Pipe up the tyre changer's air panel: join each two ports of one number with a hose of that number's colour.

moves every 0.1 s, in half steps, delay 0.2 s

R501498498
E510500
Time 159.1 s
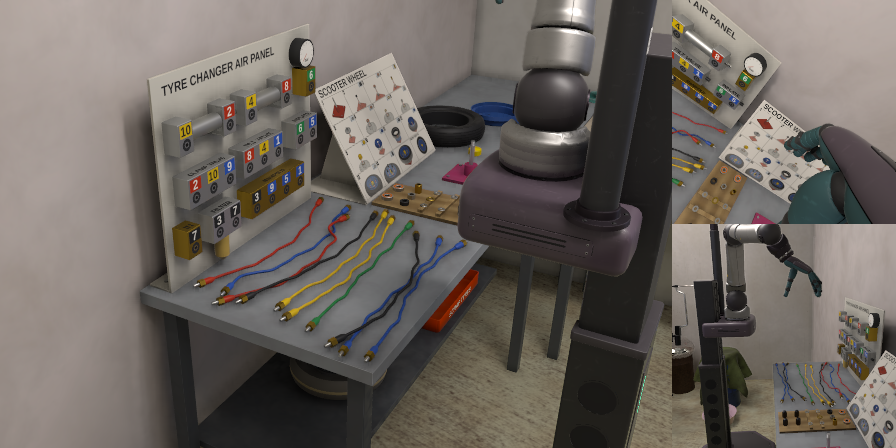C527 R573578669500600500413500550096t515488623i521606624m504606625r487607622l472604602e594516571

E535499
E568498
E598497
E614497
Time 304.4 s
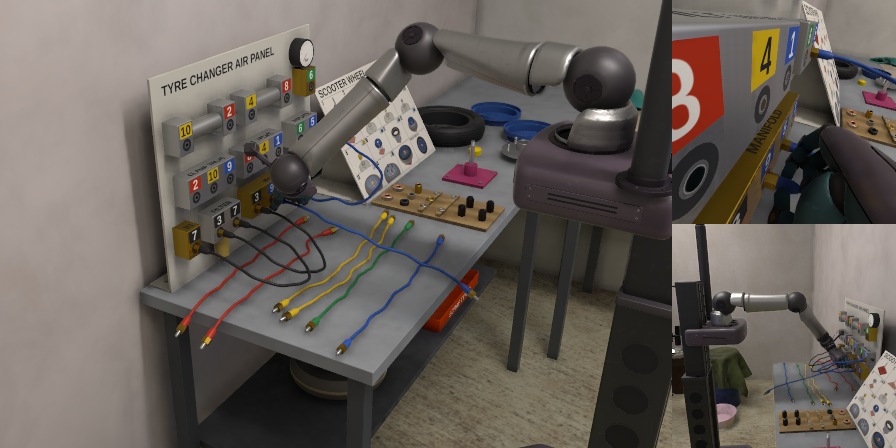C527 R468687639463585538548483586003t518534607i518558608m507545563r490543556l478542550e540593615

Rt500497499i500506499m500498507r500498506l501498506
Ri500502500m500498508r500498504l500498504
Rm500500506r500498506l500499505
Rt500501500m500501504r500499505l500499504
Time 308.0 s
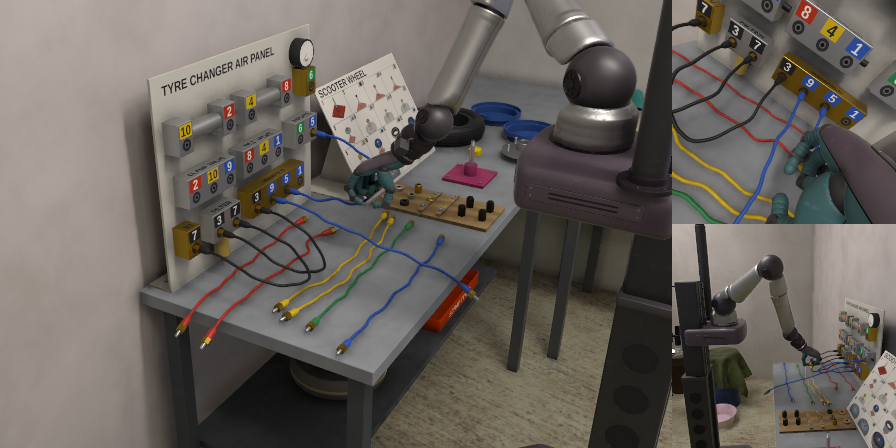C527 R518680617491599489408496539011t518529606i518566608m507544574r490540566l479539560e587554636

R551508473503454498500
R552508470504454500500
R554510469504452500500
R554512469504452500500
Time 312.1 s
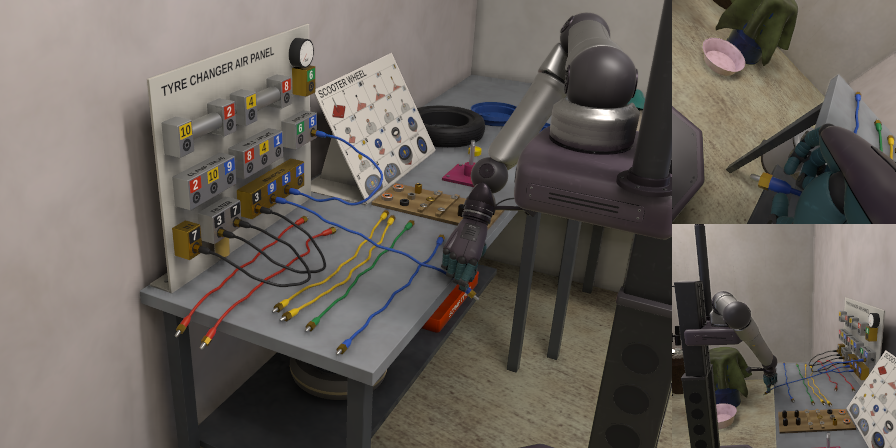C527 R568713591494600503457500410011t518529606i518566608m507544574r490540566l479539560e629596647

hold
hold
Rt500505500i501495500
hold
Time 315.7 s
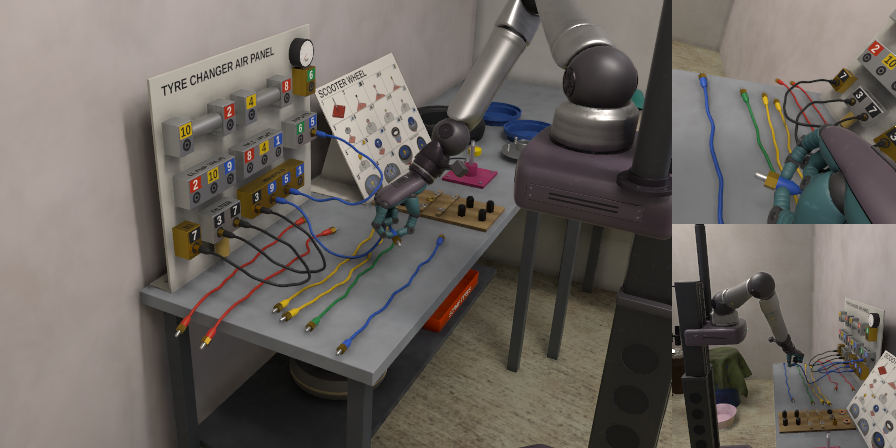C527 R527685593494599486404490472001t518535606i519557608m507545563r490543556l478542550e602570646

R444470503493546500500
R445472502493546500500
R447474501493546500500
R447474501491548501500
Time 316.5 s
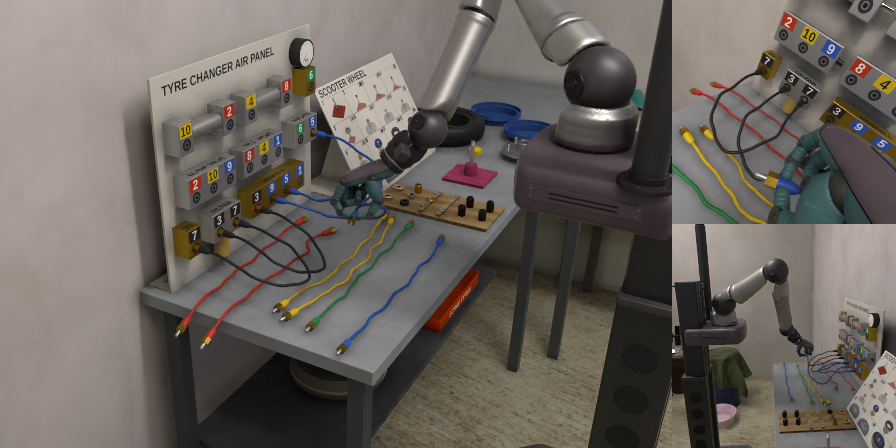C527 R507675594485597481405491529001t518535606i519557608m507545563r490543556l478542550e580557635

R453478499492546502500
R453478499492546502500e457492469
R456478500492546502500
R458480499492546502500
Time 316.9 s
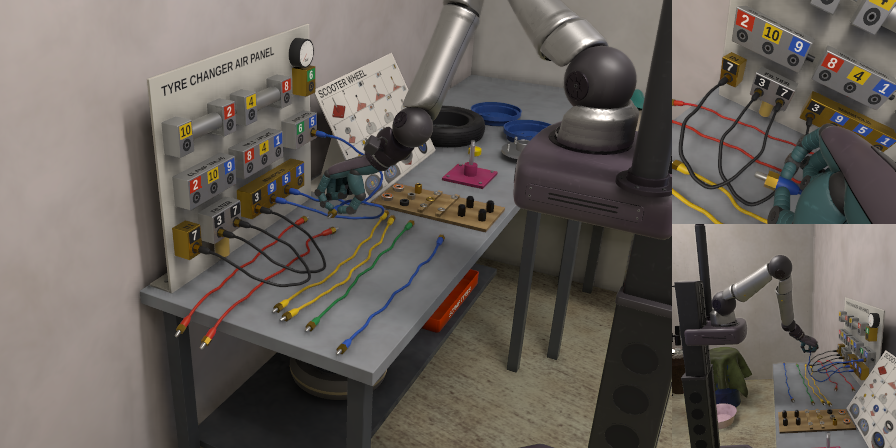C527 R498671594479596481417492555001t518535606i519557608m507545563r490543556l478542550e570554628

R459480501490546503500
R458482499490546503500
R459482501493548504500
R459482501493548504500
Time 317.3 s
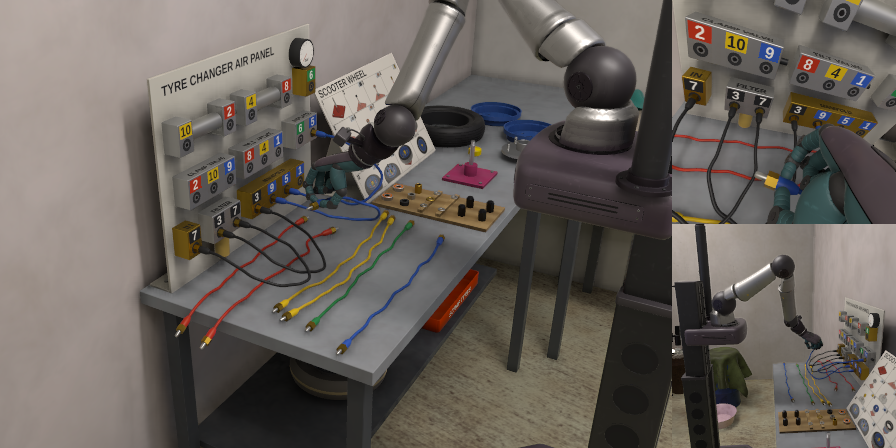C527 R490668594472594482435495576001t518535606i519557608m507545563r490543556l478542550e564553623

R462482501492546502500e465512476
R461482504492546502500e470512480
R462484506492546502500t502514492e468518481
R462484506493548504500
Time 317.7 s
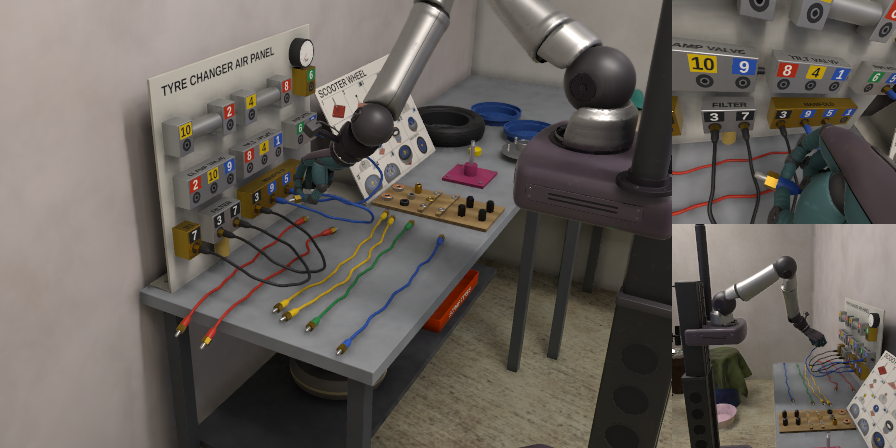C527 R482665594466593487460498591001t518535606i519557608m507545563r490543556l478542550e557554618

R463484508493548504500
R463482508493546504500
R463484508492546502500
R464484509491546505500
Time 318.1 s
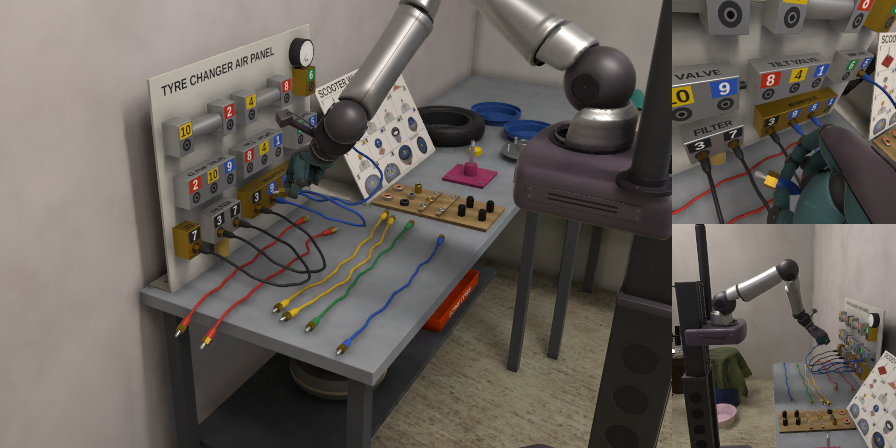C527 R475663596461592493487502599001t519535606i519557608m507545563r490543556l478542550e552556615

R462486510491546505500
R459490512491546505500
R453492515491546505500
R450498517490546506500
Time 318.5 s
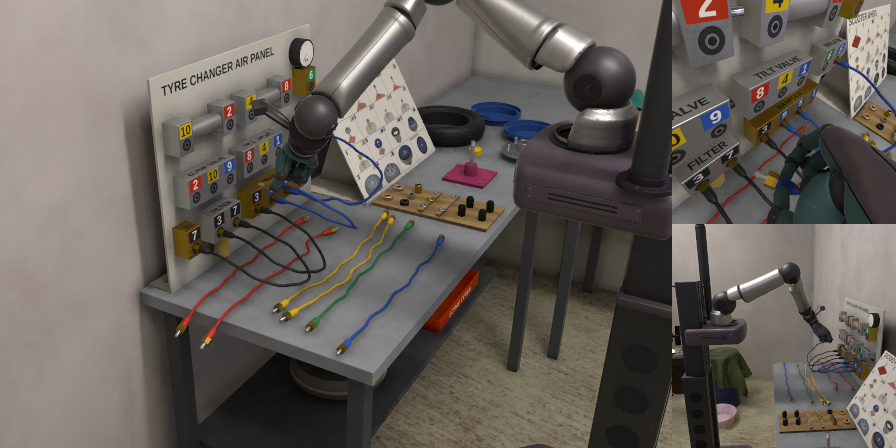C527 R468660598458591500515507599001t519535606i519557608m507545563r490543556l478542550e547560611

R447504519490544506500
R450512522490536503500
R456514521492528502500
R472510516495516503500
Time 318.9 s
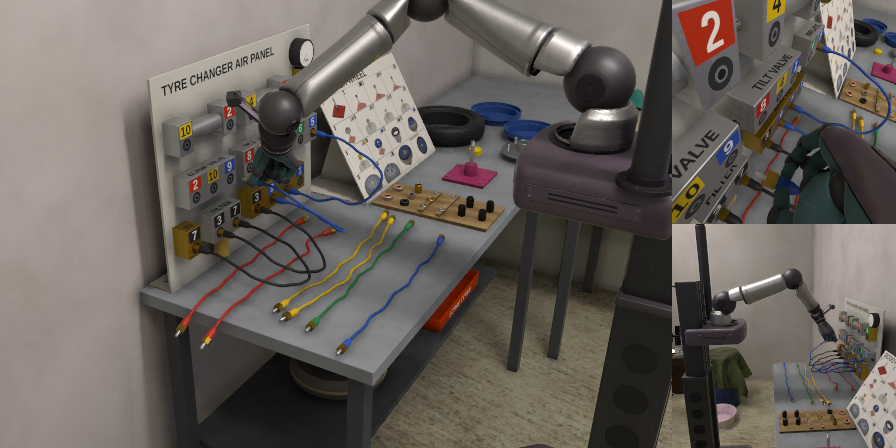C527 R458660601456590506541514590001t519535606i519557608m507545563r490543556l478542550e541566607

hold
hold
Rt501514492i503484489
R503498501
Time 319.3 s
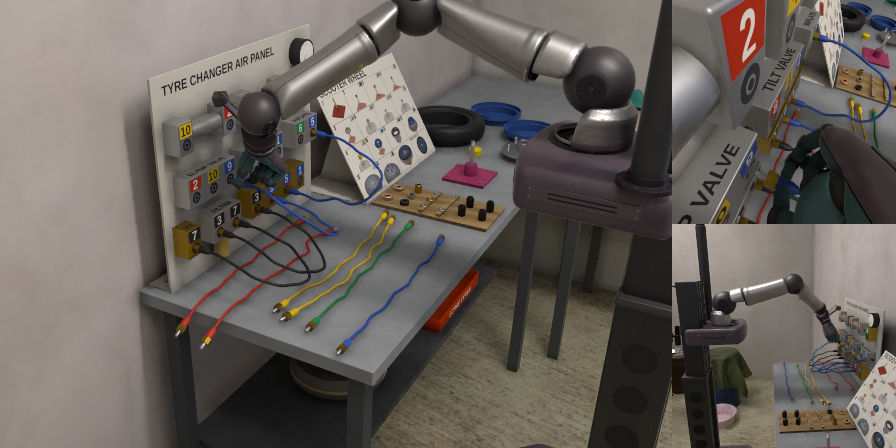C527 R453662603456589508549517585001t519535606i519557608m507545563r490543556l478542550e537572605

hold
hold
hold
R504496502
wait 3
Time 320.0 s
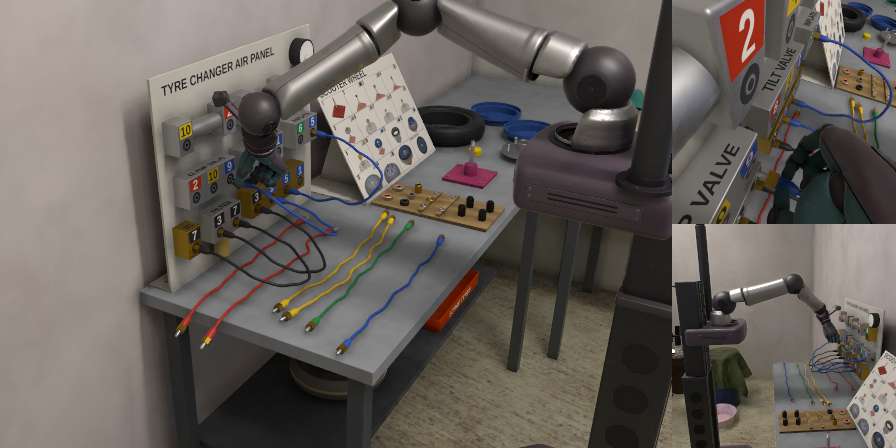C527 R453662603455589508549517585001t518535606i518557608m507545563r490543556l478542550e537572605

R504498502500498500500
R504500502500494500500
R501500506
R499498505
R495498507
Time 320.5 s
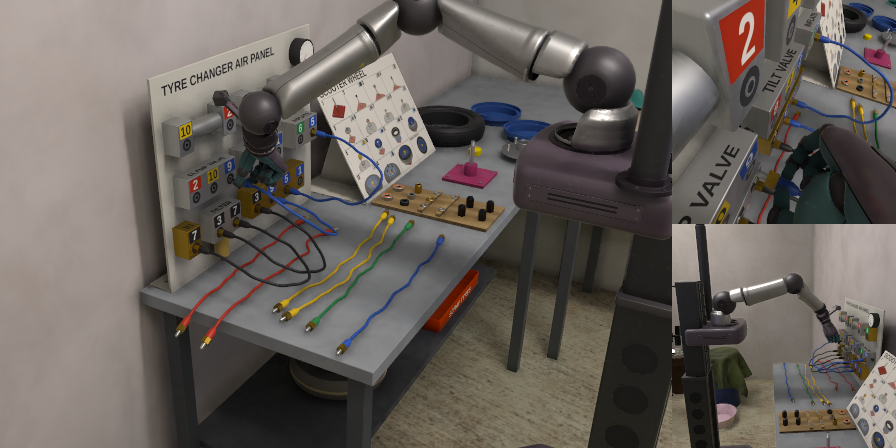C527 R453662603455589507548517586001t518535606i518557608m507545563r490543556l478542550e537572605

R494498506
R494498506
R496496505t500514493
R494494506
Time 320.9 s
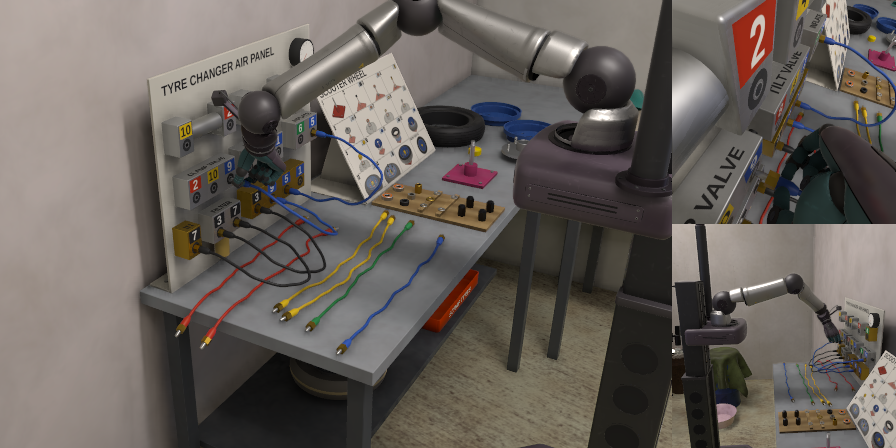C527 R452662604455589506547517587001t518535606i518557608m507545563r490543556l478542550e537573605

R494494506
R491494508
R489494509
R485494511
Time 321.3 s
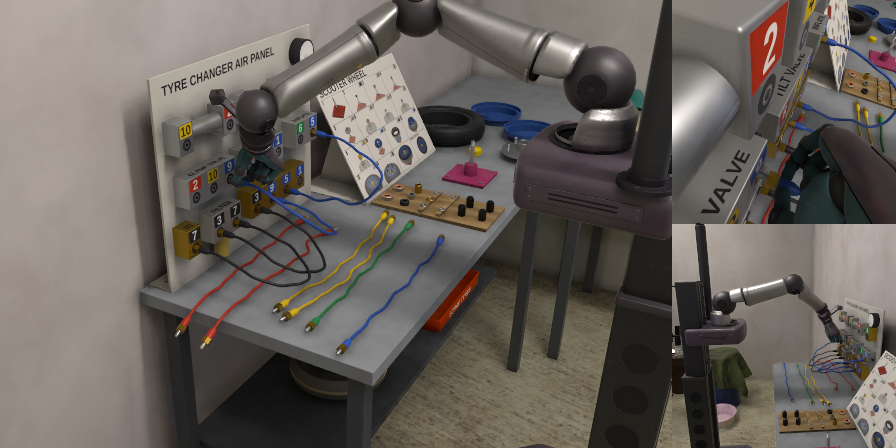C527 R451662605456589506547517587001t517535606i518557608m507545563r490543556l478542550e537573605

R483496510
R481494511
R479494512
R480492509t503514492i503485491
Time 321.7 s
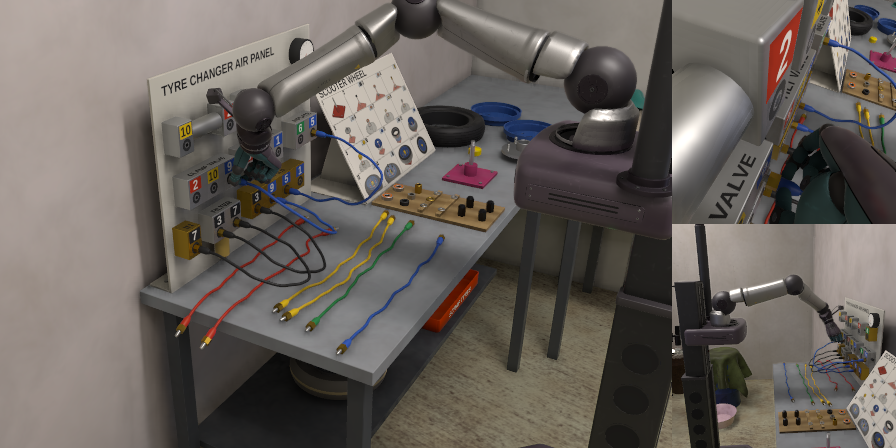C527 R450662606456590506547517587001t516535606i518557608m507545563r490543556l478542550e536574604

R485496506
R493496504
R501498502
R506498499
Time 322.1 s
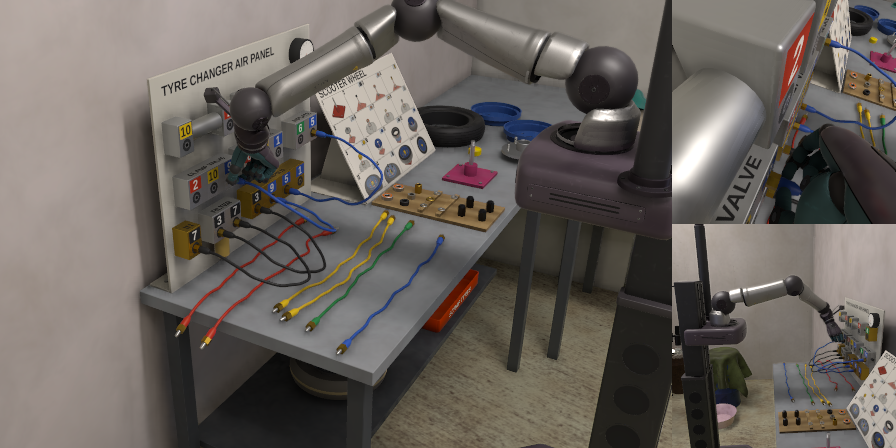C527 R449661606456590506547517586001t517535606i518558608m507545563r490543556l478542550e536575603

R510498497
hold
hold
hold
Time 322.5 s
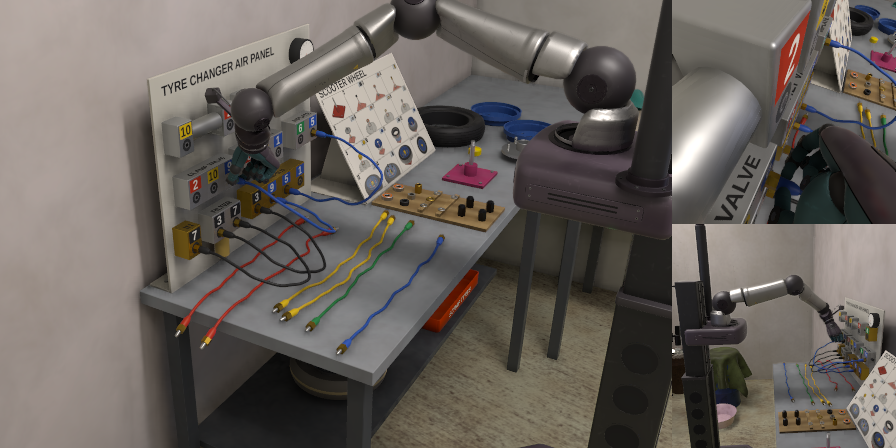C527 R449662606455589507547517587001t517535606i519557608m507545563r490543556l478542550e536574604

Rt501511494i502488493
Rt500504498i500496498
Rt499499500i499501500
Rt499497500i498503499
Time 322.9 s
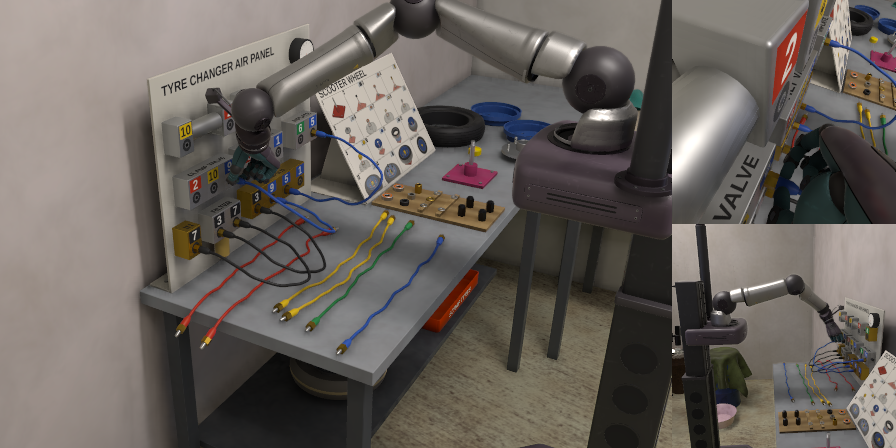C527 R449662606456589507547517587002t519535606i521558609m507545563r490543556l478542550e536574604

Rt499495500i499505499
Rt499492500i499508499m500499505r500498504l501498502
Rt500496500m500498507l500498505
Rt500499500i499503500m500499509r500498507l500499504
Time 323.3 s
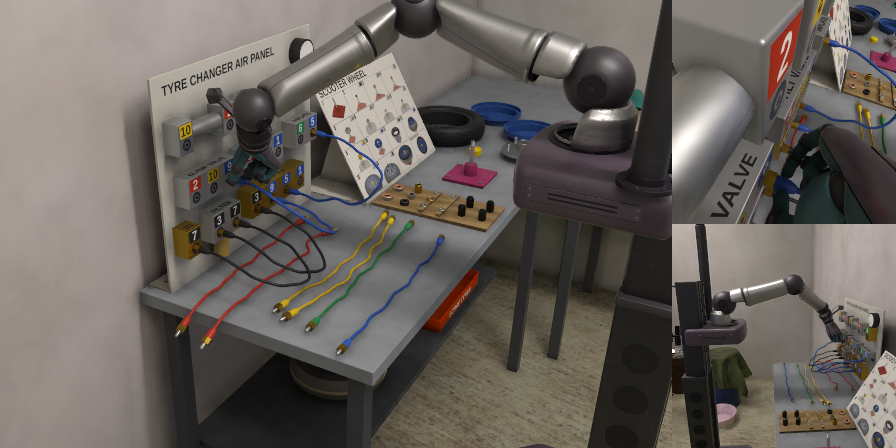C527 R450661606455589506547517587006t518532606i519560608m507545563r490543556l478542550e537573604

Rr500500504l500499506
Rm499501504r500500502
Rr500500502l501499504
hold
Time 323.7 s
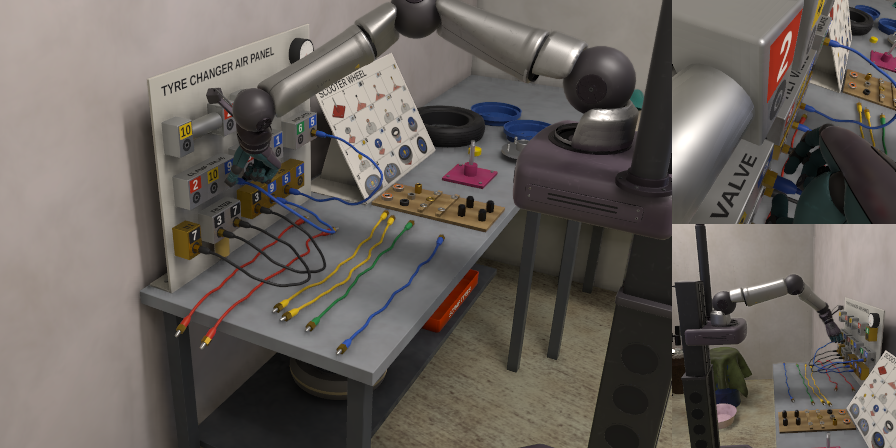C527 R450661606455589506547517587012t518528607i517566608m507543572r490541563l478539557e537573604

R506496499m500500501r500500502
R515492494500498500500r500500502
R528484484501494502500
R547476466502486503500r500499501e525462520
R563474445505476504500e531452521
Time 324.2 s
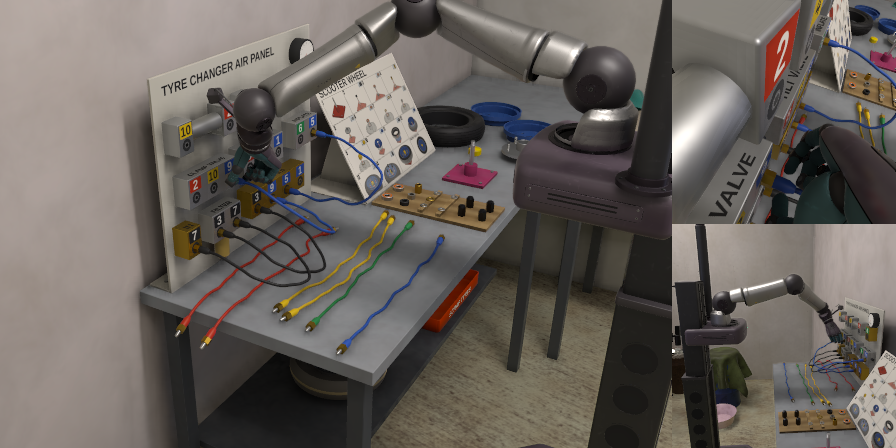C527 R450661605455589506547517587012t518528606i517566608m506544574r490541565l479539560e537573605

R567480429505466504500e530450515
R559490418505460504500
R549502414505456504500
R542510413505454504500
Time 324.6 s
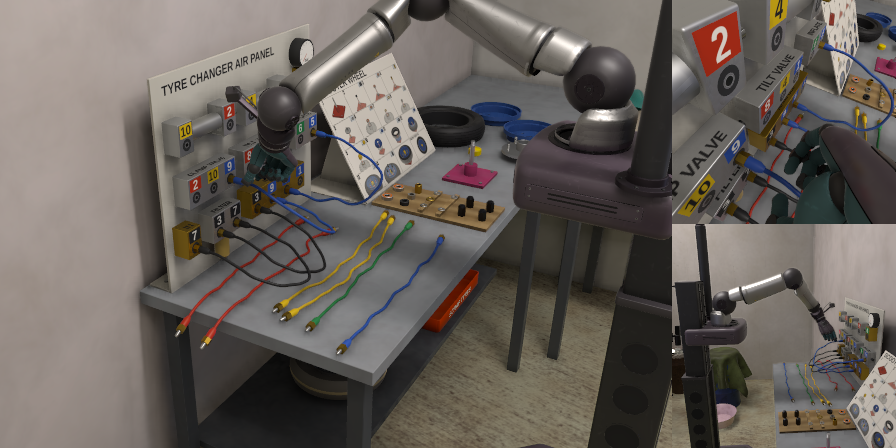C527 R458658599453588504538516591012t518528606i517566608m506544574r490540566l479539560e542565608

R539516412504454502500
R536522410505454501500
R530530409505454501500
R526538409505454501500
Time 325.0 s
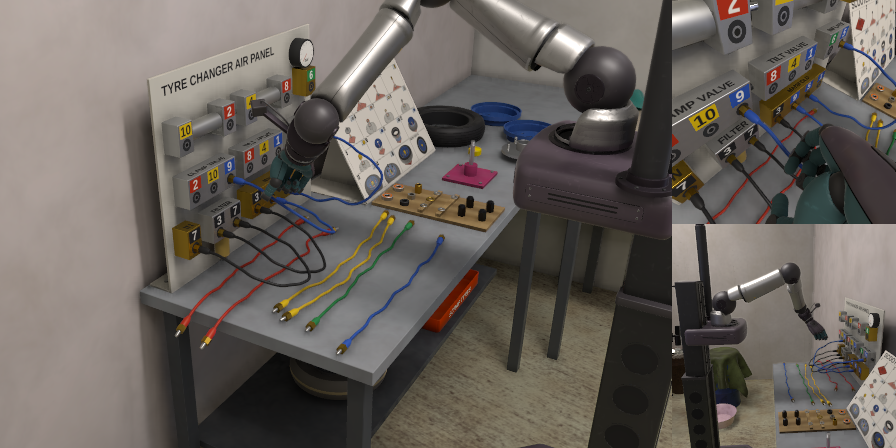C527 R467659582452587492509513599012t518528606i517566608m506544574r490540566l479539560e543560607

R522544411505454501500e475524477
R516550412504452502500e473532477
R508554414504452502500e471542478
R501558418504454502500
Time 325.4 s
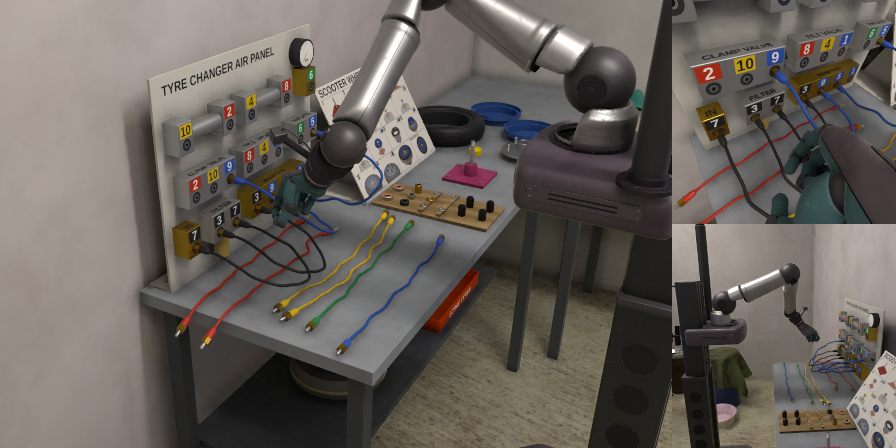C527 R471664567454587484485510598012t518528606i517566608m506544574r490540566l479539560e540561602

R493562423504454502500
R487566429502454503500
R477570432502454503500
R472574435502454503500
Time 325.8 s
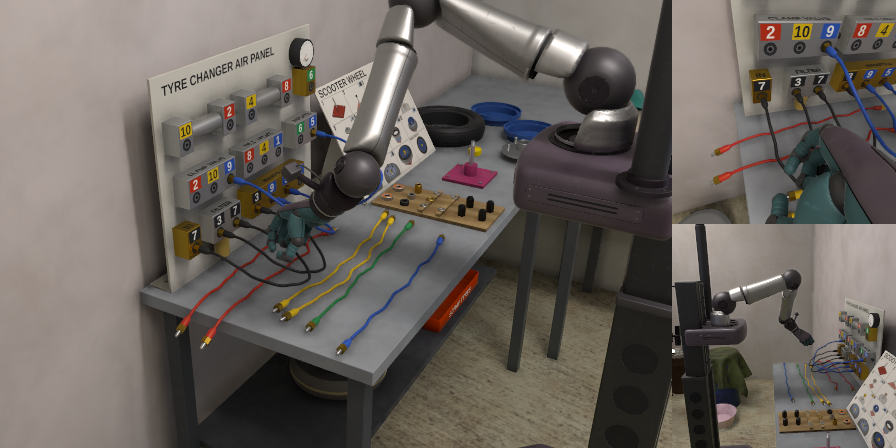C527 R471675550460587473454507589012t518528606i517566608m506544574r490540566l479539560e535569598

R463578440503454505500
R457582446504454507500
R446588459504456507500e482590481
R446590478504460507500e489590488
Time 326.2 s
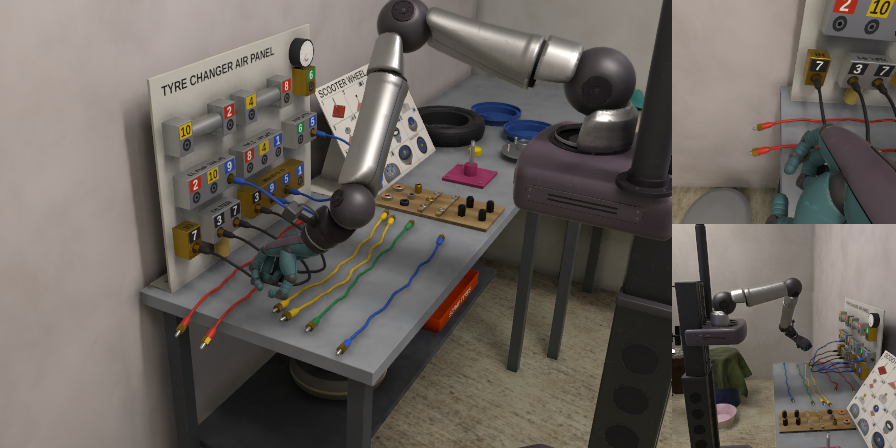C527 R467687539467587465434505575012t518528606i517566608m506544574r490540566l479539560e530579593

R473570525503472505500
R510544573
R543516609499496503500
R562506619
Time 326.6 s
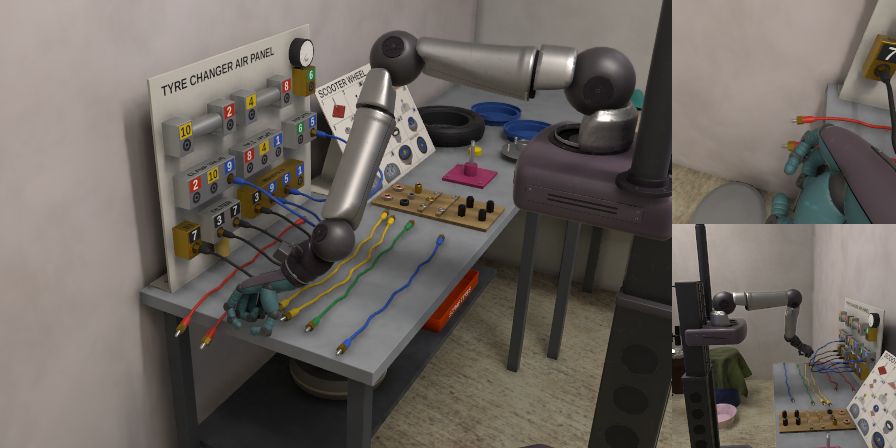C527 R458704533474587459416501554012t518528606i517566608m506544574r490540566l479539560e527593590

R564500615
R565498608e560492595
R555498591e556496581
R544498572l500501500e549496564
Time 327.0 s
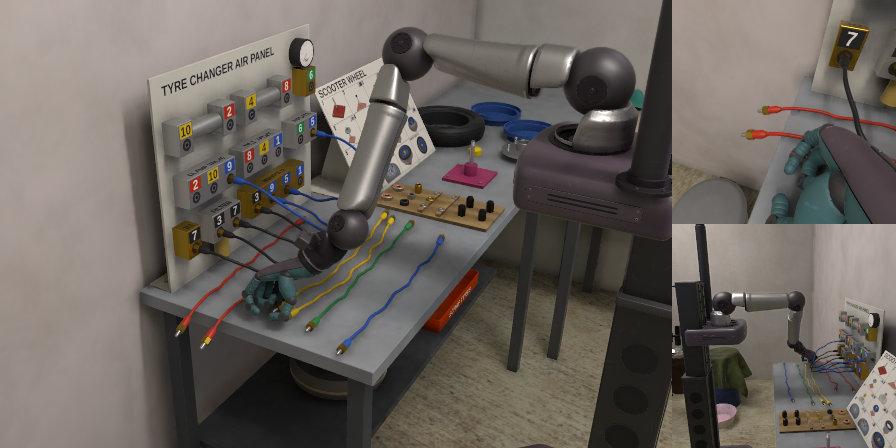C527 R467706552474587458415500552012t518528606i517566608m506544574r490540566l479539560e535593607

R527500542e532502539
Re515498519
hold
R501496502
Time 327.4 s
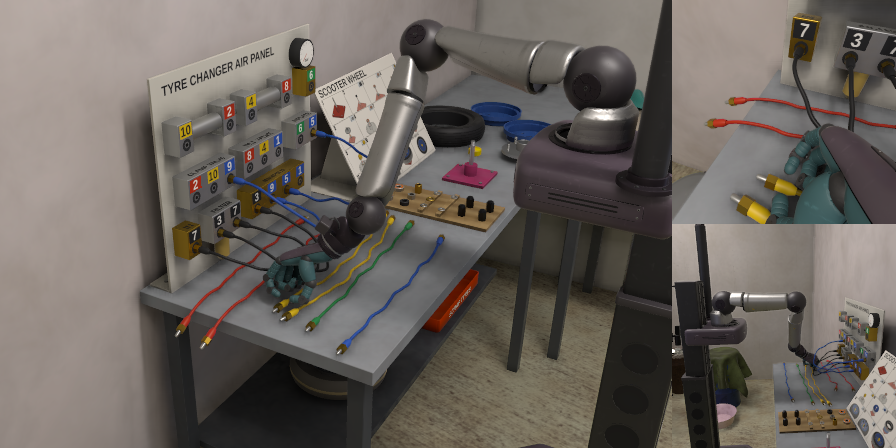C527 R474706565474587458415500552012t518528606i517566608m506544574r490540566l479539559e543593619

hold
Rr500501501
hold
R501498502502500499500
R501498502505502497500r499500500
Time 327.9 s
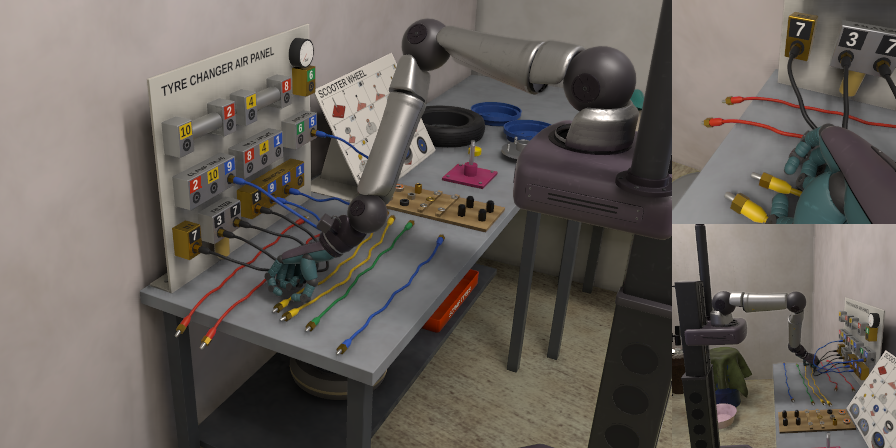C527 R475706566474587458415500552012t518528606i517566608m506544574r490540566l479539560e544593619

R499498503509502492500
R498500504515504489500
R496506505516504491500l500499500
R496514505512504493500
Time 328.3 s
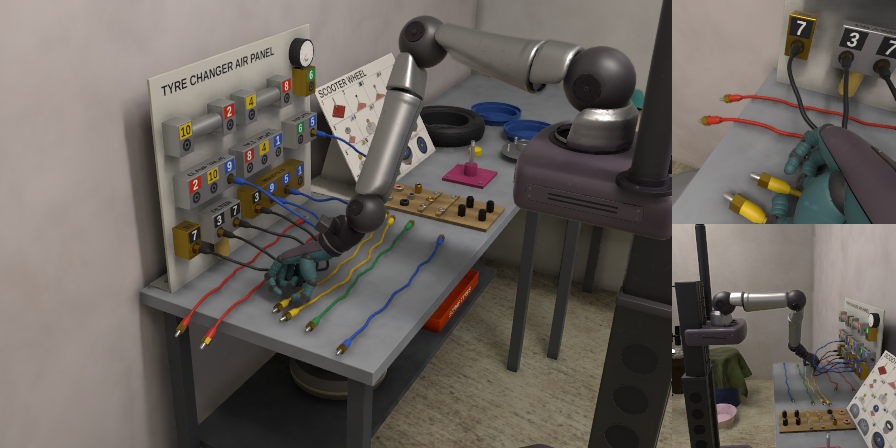C527 R475706567476589461415500553012t518528606i517566608m506544574r490540566l479540560e542591617

R492516509509502495500i500499500
R483510514r501500500
R476504518l501500500
R471500521
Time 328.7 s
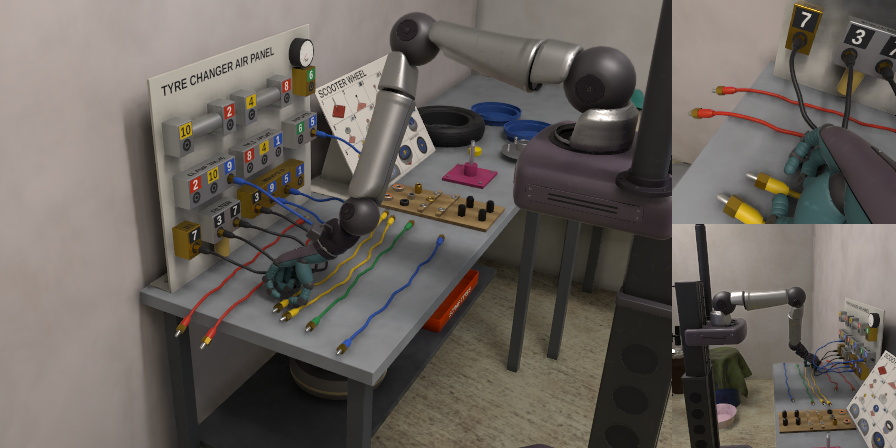C527 R474709568479592468416500555011t518528606i517566608m506544574r489540566l478539560e537588610

R476492518498500501500
R489482509497500502500
R501476502494500506500
R511478498491500508500
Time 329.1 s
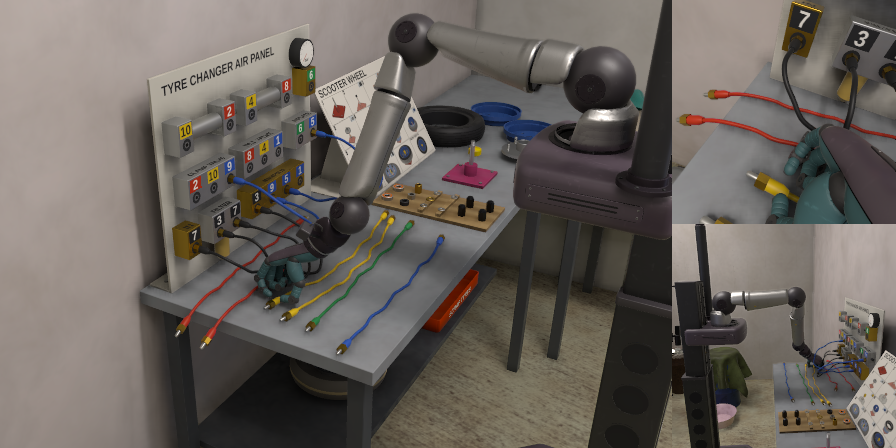C527 R469709571480593468416500555011t518528606i517565608m506544574r490540566l479539560e537588609

R511484498489500509500r499500499
R511490498488500507500i500501499
R506494499491498505500m500500501
R504494500495498503500
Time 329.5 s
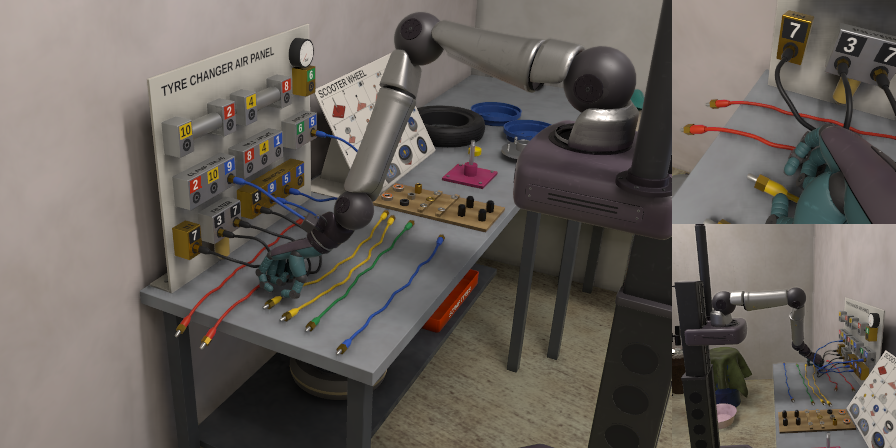C527 R470706570475590463417500555011t518528606i517565608m506544574r490540566l479539560e540589614

R502496499
hold
Ri500501501
hold
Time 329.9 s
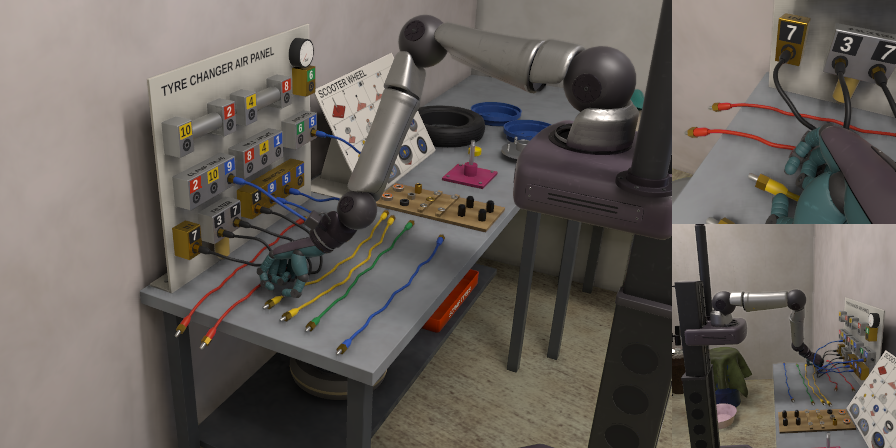C527 R470706570474588460417500555011t518528606i518565607m506543575r490540566l479539560e542590617

R501500497500502500500r501500500
R499508494500508500500
R496516489500512500500
R493524488500512500500
R494522490m500500499
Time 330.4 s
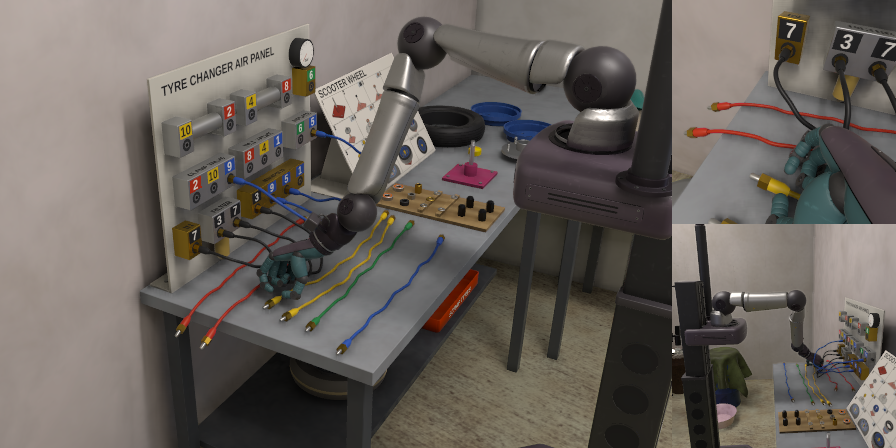C527 R470707569473588461418500557012t518528606i518566608m506543575r491540566l479539560e542591616

R498514492r499500501
Ri499500500
hold
R503498501500500500500i500499500
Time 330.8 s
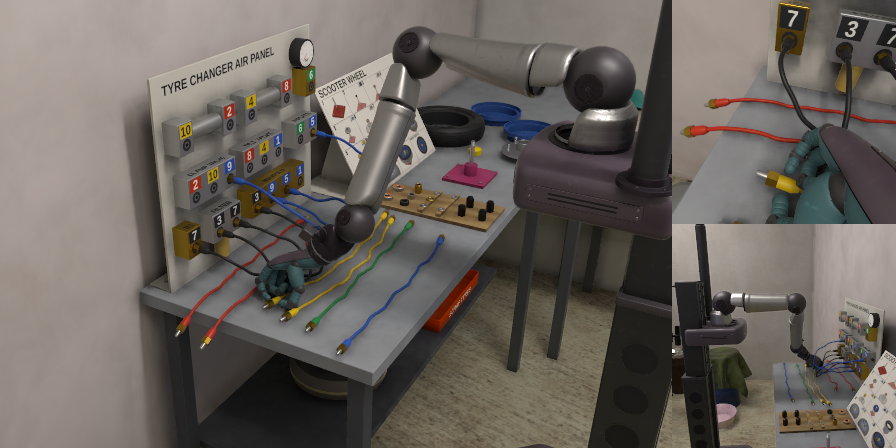C527 R469710568471588462421500561012t518528606i518566608m506543574r490540566l479539560e539595613

hold
hold
R502500499t500505500i501495500
hold
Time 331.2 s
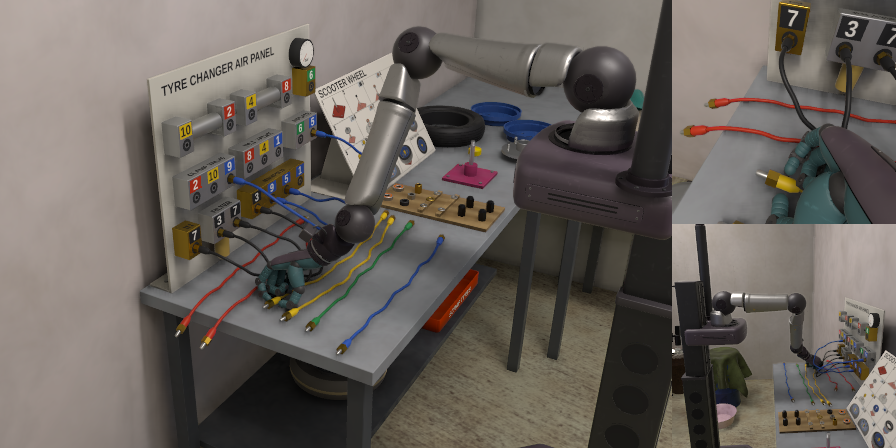C527 R469710568471588462421500561011t518528606i517565608m506543574r490540566l479539560e539595613

Ri501495500
R501500502t500502500i500495500
Rt500502500i500495500
Rt500500499i500497499
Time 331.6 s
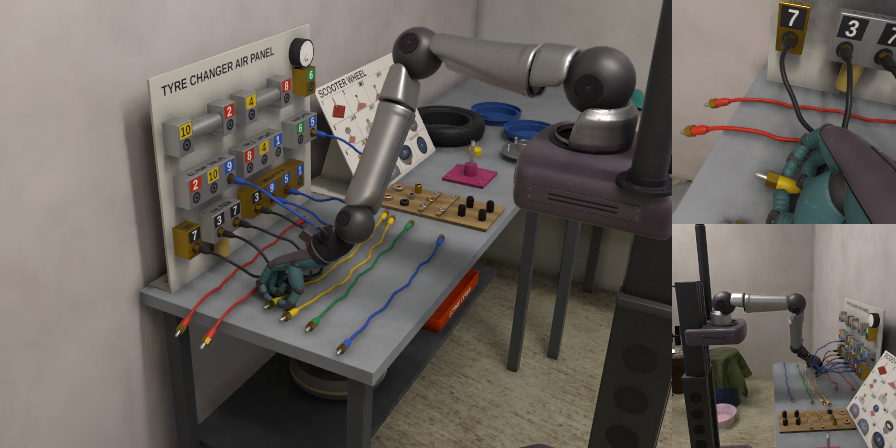C527 R469711568471588462421500561004t518533607i518560608m506543574r490540566l479539560e539595613

Rt501507496i502492495m500500498r500500498l500501498
Rt501514493i503486492m500500497r500500497l500500497
Rm500500497l501500497
Rt500509496i501491496m500500497r500500497l501500497
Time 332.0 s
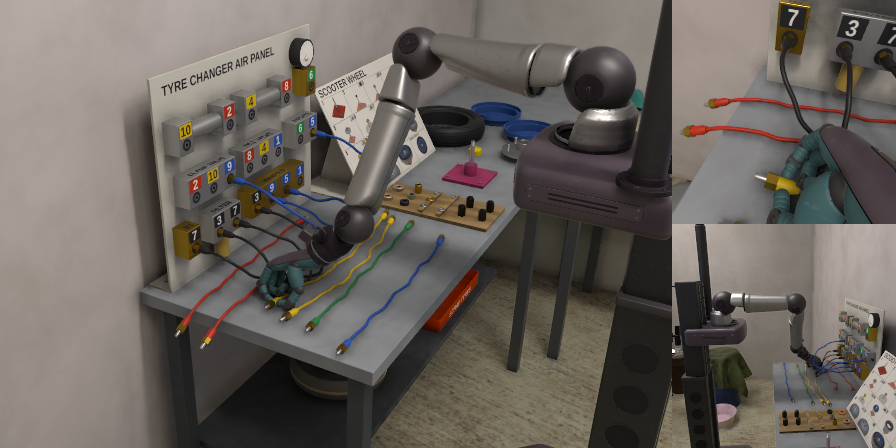C527 R469711568471588462421500561002t518533606i519557607m506543573r490540565l479539559e539595613

R502496499t500507497i501493497m500500497r500500497
R495490487m500500497l500500498
R485482470m500500497r500500497l500500498
R470478444i502492496m500500497l500501498e471494459
